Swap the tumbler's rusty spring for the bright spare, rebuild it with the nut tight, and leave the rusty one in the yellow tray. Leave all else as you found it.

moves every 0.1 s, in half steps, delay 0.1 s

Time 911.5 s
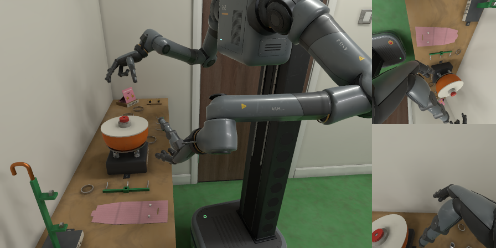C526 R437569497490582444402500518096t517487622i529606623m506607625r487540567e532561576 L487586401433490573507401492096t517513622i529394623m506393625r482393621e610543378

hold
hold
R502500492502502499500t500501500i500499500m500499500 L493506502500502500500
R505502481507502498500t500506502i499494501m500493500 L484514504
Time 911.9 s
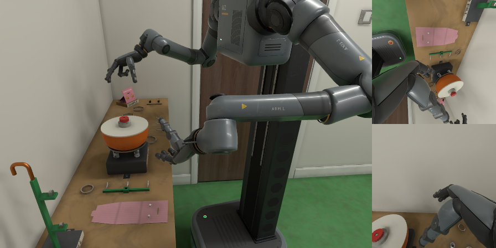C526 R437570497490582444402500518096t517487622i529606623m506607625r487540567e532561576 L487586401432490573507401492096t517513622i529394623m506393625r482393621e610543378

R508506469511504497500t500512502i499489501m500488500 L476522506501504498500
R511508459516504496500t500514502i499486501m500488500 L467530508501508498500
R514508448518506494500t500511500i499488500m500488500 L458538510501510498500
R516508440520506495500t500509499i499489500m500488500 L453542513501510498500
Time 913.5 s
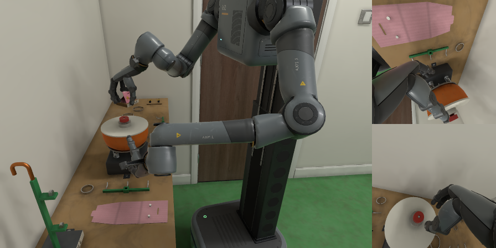C526 R448578455499600497407500537047t517515623i526579624m506579624r487540567e500562528 L458609416444490582502401490096t517513622i529394623m506393625r482393621e573560382

R503502490 L494502509
L497500503500502500500
hold
hold
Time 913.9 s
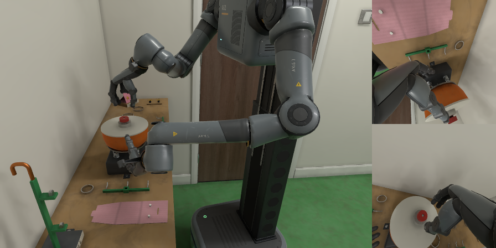C526 R449578453500600500407500538050t517514623i527580625m506580624r487540567e500561524 L456609418445490583502401490096t517513622i529394623m506393625r482393621e572561382

R498512499t500503500i500497500m500497500 L502500501
R495526497t500505500i500498500m500498500e498500506
R491540496t501518498i499492499m500492499r500500498
R490544497t500502500i500499500m500499500r500501500
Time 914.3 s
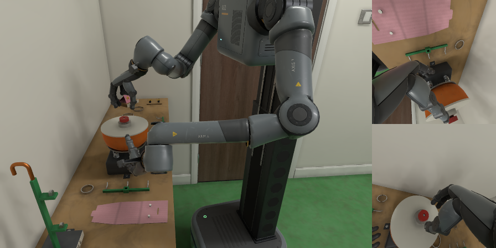C526 R449581452500600500407500538046t517516623i526578625m506578624r487540567e500561524 L457609419445490583502401490096t517513622i529394623m506393625r482393621e572561382

R494540498t501514497i499492499m500492498r500500498
R496532499t499492501i500502501m500502501r500500501
R498528499m500502501
R500522500
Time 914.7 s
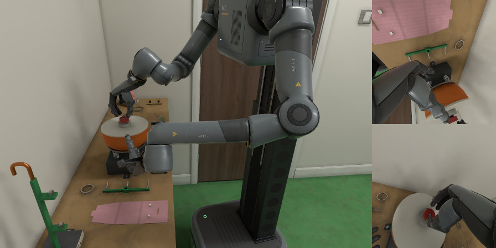C526 R447589452500600500407500538029t517527622i526572624m506572623r487540566e501562525 L456609419445490583502401490096t517513622i529394623m506393625r482393621e572561382

R500512500i500501500
R500504500
hold
hold
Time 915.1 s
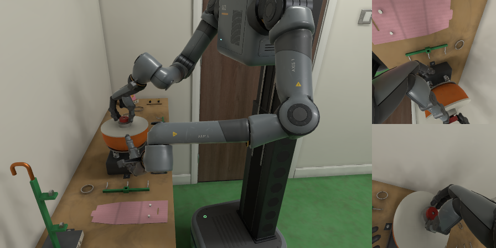C526 R447593452500600500407500538042t516517624i526576625m506576625r487540567e502562525 L457609419445490583502401490096t517513622i529394623m506393625r482393621e572561382

Rt501504500i500496500m500497500
R500500500500498500500t501506500i499494500m500495500
Ri499494500m500495500
R499500502500496500500t500504500i499494500m500495500
R499500502500494500500t500499500i499494500m500495500
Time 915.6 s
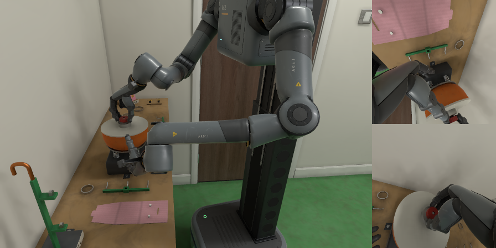C526 R447593452500600500407500537032t517522624i526570625m506571625r487540567e502562526 L457609419445490583502401490096t517513622i529394623m506393625r482393621e572561382

R500500500500490500500i499494500m500495500
R502500501500478500500i500499500m500495500
R502500501500464500500i500500499m500494500
R502500499500448500500t501515497i499489497m500493497r500500499e484490554
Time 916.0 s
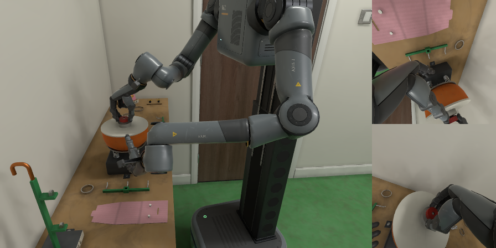C526 R447593452500600500403500525030t517521624i525568626m506566625r487540567e501562529 L456610419445490583502401490096t517513622i529394623m506393625r482393621e572561382

R502500499500438500500t502529492i499482495m500488494r500500497
R502500499498436499500t502529491i499482495m500488494
R502500499498440499500t502529491i499482494m500487494r500500497
R502500501500462500500t503532489i498480493m500485493r500500497
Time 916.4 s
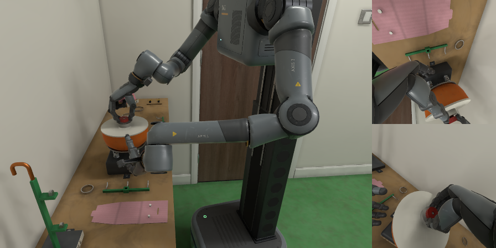C526 R447593452500600500402500481025t517524623i525566625m506564624r487540564e498560541 L456610419445490583502401490096t517513622i529394623m506393625r482393621e572561382

Rt504531489r500500497
R502500501r500500497
Rt505535486i498478492m500483492r500500497
R502500501500494500500t505537486i498477492
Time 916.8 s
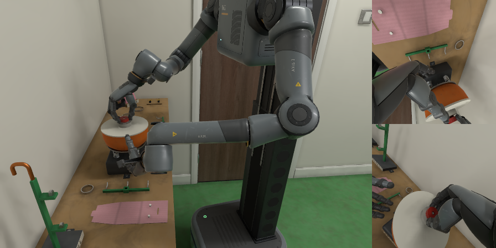C526 R447593452500600500405500469024t516524623i525566625m506564624r487540560e497558545 L456610418445490583502401490096t517513622i529394623m506393625r482393621e572561382

R502500499500460500500t504533488i498479493m500484493r500501498
R502500499500422500500t504531489i498480493m500485494r500501498e473458557
R502500501500404500500t504529490i498481493m500486494
R502500501500402500500t504528491i498482494m500487494r500501499
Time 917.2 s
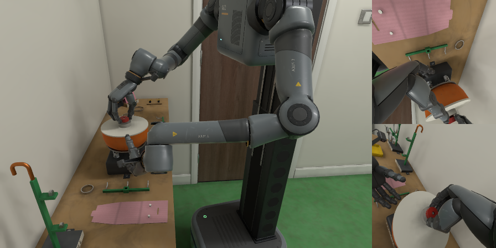C526 R447592452500600500424500436024t516524623i525566625m506565625r487541557e495554552 L456609419445490583502401490096t517513622i529394623m506393625r482393621e572561382

R504500501500402500500t504527491
R503502503501402498500r500501499
R501502502501400498500t504526492i499483494m500487495e451438483
R501502502500408500500
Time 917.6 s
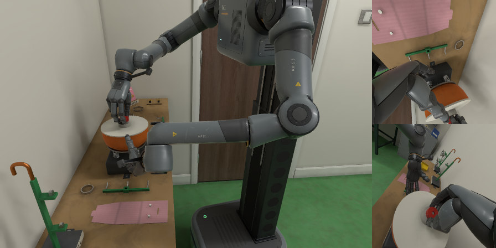C526 R447592452500600500487500401024t516524623i525566625m506565624r486542556e484539558 L456610418445490583502401490096t517513622i529394623m506393625r482393621e572561382

R501500502500442500500
R502500501501476498500m500488495
Rt503523493i499485495m500490496
R501500502500500500500t503524493i499484495
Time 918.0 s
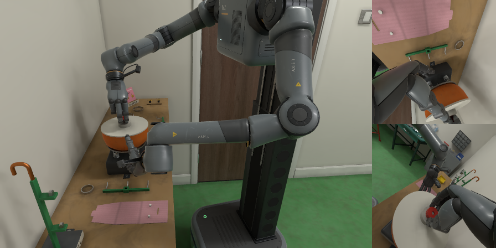C526 R447592451500600500523500403025t517524623i525565625m506564624r486543556e479534553 L456610418445490583502401490096t517513622i529394623m506393625r482393621e572561382

R501502502500496500500t503525492i499483495m500489495
R501500502502464501500
R499498502502430501500
R499498502502412501500
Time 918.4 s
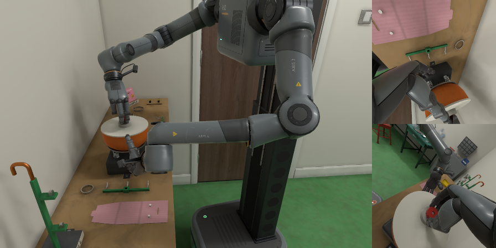C526 R447592452500600500540500408025t517524623i525566625m506565625r486543556e478533551 L457609419445490583502401490096t517513622i529394623m506393625r482393621e572561382

R499498502500410500500
R499500502500410500500
R499500502499410502500
R499500502501408502500t503522494i499484495m500490496
